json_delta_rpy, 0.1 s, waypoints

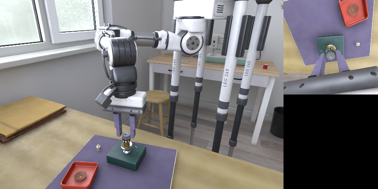R 719 150 104, -1 0 -100, 57 -82 -1, 29. Camera 973 508 399, -61 -70 -38, -75 66 0

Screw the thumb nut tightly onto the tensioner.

{"arm": {"position": {"x": 0.4, "y": 0.2, "z": 0.2}, "rotation": {"roll": 0.1, "pitch": 0.0, "yaw": 9.3}, "grip": 0.00}}
